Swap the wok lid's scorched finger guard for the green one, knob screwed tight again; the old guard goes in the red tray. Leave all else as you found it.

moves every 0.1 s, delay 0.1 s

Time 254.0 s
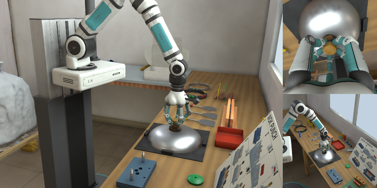C517 R540617530500600500400500502034t500474645i524492645m515520645r485520646l476492645e484472550

R499498500500456500500t500527483i463512472m478469473r523468471l537513472
R499498500500450500500m478469472
R499498500501449500500t500527482r523468470l537513471
R499498500501449500500
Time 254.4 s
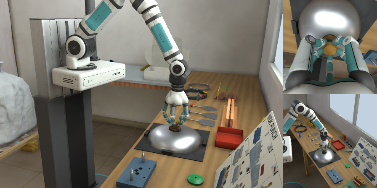C517 R540617530499600500420499440034t500475645i524492645m515520645r486520646l476492645e484472550

R498498500500449499500
R498498500500449499500
R499498500500449500500
R499498499500450500500
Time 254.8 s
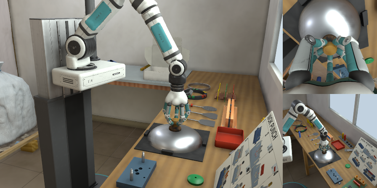C517 R540617530500600500486500401034t500475645i524492645m515520645r486520645l476492645e484472550

R499498499501450500500
R499498500501449501500
R499498500500449500500
R499498500500449500500
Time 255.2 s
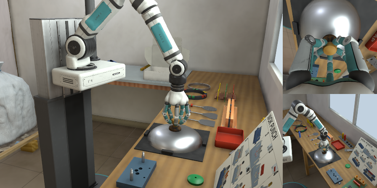C517 R540617530500600500559500420034t500475645i524492645m515520645r486520645l476492645e484472549

R499498500500449500500
R499498500500449500500
R499498499500449500500
R499498499500449500500
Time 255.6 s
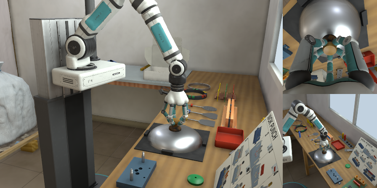C517 R540617530500600500599500485034t500475645i524492645m515520645r486520645l476492645e484472550

R499498500500449500500
R499498500500449500500
R499498500500449500500i463511472
R499498500500449500500
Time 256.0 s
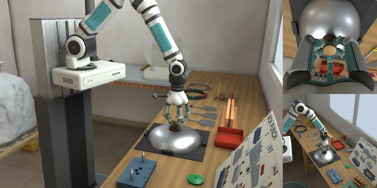C517 R540617530500600500581500559034t500475645i524492645m515520645r486520645l476492645e484472549

R499498500500449500500
R499498500499449500500
R499498500499449500500
R499498500500450500500
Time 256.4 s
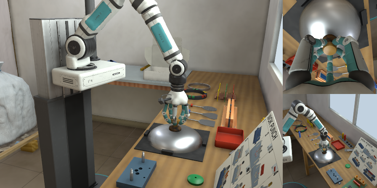C517 R540617530500600500516500599034t500475645i524492645m515520645r486520645l476492645e484472550

R499498499500450500500
R499498499500449500500
R498498500500449500500
R498498500500449500500
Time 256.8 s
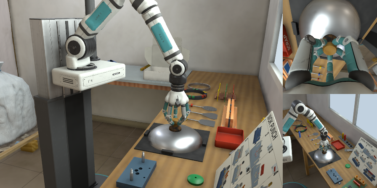C517 R540617530500600500442500582034t500475645i524492645m515520645r486520645l476492645e484472549

R499497500500463500500
R499496500500484499500
R499495500500496499500
hold
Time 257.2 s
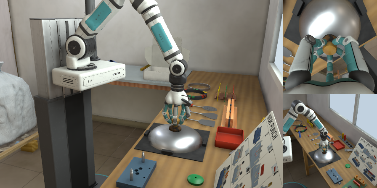C517 R540617530500600500413500549034t500475645i524492645m515520645r486520645l476492645e484472550

hold
Rt500526484i464510474m479470475r521468473l535513473
R498497500t500513494i481505490m489484491r511483490l519507490
R498499500500501500500t500499500i499500500m500499500r501500500l501500500
Ri501500500m500501500r500501500l499500500
R499498499
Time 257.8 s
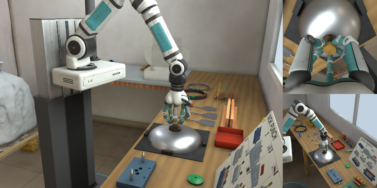C517 R540617530500600500413500550036t500474645i525491646m516520646r485521646l476492646e483472550

R499498499500501500500t500500499i500500499m500500499r500500499l500500499
R499497500500503500500t500499499i500500499m500500499r500500499l500500499
R499497500500511500500t500495500i505498500m503504500r497504500l495498500
R498498500500521500500t500492501i509498500m505507500r494507500l492497500
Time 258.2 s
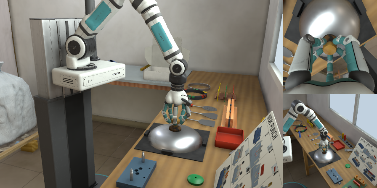C517 R540617530500600500414500552040t500472645i526491646m517522646r484523646l474491646e483472550

R498499500500534500500i508498501m505507501
R499500500500545500500t500496501i505499501m503505501r496504500l495499501
R499500500500549499500m501502501
R499499500500550499500
